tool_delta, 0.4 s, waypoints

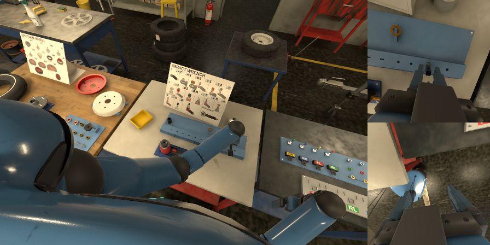R 446 748 53, 0 100 0, 94 0 -34, 94. L 251 799 393, 7 98 18, 93 0 -36, 28. Base. Camera 1724, 1 83 55, 100 -1 0

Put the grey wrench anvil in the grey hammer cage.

R500500500500500500500 L500501500500500500472 B500500500
